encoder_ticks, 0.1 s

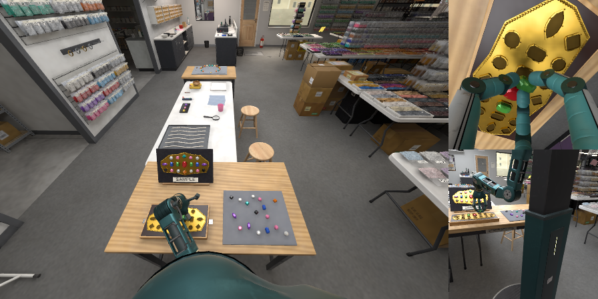R joints -17 5 106 -24 -80 -144, 453 69 67, -1 0 -100, -93 37 0, 16, tips 0 -15 151, 15 9 151, -15 9 152. Torso joints 791. Base. Head -19 45. Camera 107 -27 833, 67 -23 -71, -33 -94 0
1852,2109,3258,1772,1138,414,16,0,-15,151,15,9,151,-15,9,152,791,0,0,2048,1827,2560

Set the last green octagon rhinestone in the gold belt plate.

1854,2107,3239,1771,1160,422,1,0,-6,147,4,2,145,-3,2,145,791,0,0,2048,1827,2560
